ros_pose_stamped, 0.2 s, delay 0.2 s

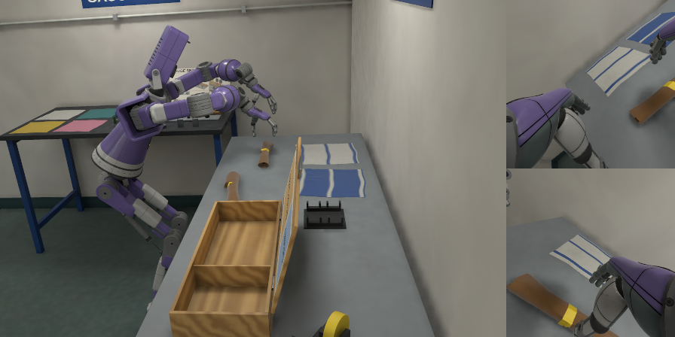R 598 -71 976, 5 0 -100, 100 -8 5, 76, tips 15 4 124, 21 94 125, 4 95 125, -12 96 122. L 598 168 1024, -8 1 -100, -98 19 9, 96, tips 15 12 123, 21 -106 124, 4 -107 125, -13 -107 122. Base. Camera 600 -2163 1628, -3 93 -37, 100 1 -6
right_pose: {position: {x: 0.5978, y: -0.0706, z: 0.9760}, orientation: {x: 0.733, y: 0.680, z: 0.016, w: 0.017}}
right_gripper: {position: 0.0759}
right_thumb: {thumb_x: 0.0151, thumb_y: 0.0035, thumb_z: 0.1242}
right_index: {index_x: 0.0209, index_y: 0.0939, index_z: 0.1255}
right_middle: {middle_x: 0.0043, middle_y: 0.0950, middle_z: 0.1253}
right_ring: {ring_x: -0.0123, ring_y: 0.0959, ring_z: 0.1219}
left_pose: {position: {x: 0.5981, y: 0.1678, z: 1.0236}, orientation: {x: 0.636, y: -0.770, z: -0.032, w: 0.028}}
left_gripper: {position: 0.0960}
left_thumb: {thumb_x: 0.0153, thumb_y: 0.0120, thumb_z: 0.1228}
left_index: {index_x: 0.0212, index_y: -0.1058, index_z: 0.1242}
left_middle: {middle_x: 0.0042, middle_y: -0.1065, middle_z: 0.1254}
left_ring: {ring_x: -0.0127, ring_y: -0.1068, ring_z: 0.1216}
base: {forward: 0.0000, left: 0.0000, turn_left: 0.000}

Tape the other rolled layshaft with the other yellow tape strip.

right_pose: {position: {x: 0.5977, y: -0.0667, z: 0.9503}, orientation: {x: 0.737, y: 0.675, z: 0.001, w: 0.004}}
right_gripper: {position: 0.0556}
right_thumb: {thumb_x: 0.0154, thumb_y: 0.0200, thumb_z: 0.1236}
right_index: {index_x: 0.0209, index_y: 0.0833, index_z: 0.1255}
right_middle: {middle_x: 0.0044, middle_y: 0.0861, middle_z: 0.1254}
right_ring: {ring_x: -0.0122, ring_y: 0.0832, ring_z: 0.1219}
left_pose: {position: {x: 0.5980, y: 0.1679, z: 1.0234}, orientation: {x: 0.636, y: -0.770, z: -0.032, w: 0.028}}
left_thumb: {thumb_x: 0.0151, thumb_y: 0.0121, thumb_z: 0.1226}
left_index: {index_x: 0.0211, index_y: -0.1057, index_z: 0.1243}
left_middle: {middle_x: 0.0043, middle_y: -0.1069, middle_z: 0.1256}
left_ring: {ring_x: -0.0127, ring_y: -0.1066, ring_z: 0.1217}
base: {forward: 0.0001, left: -0.0001, turn_left: 0.000}
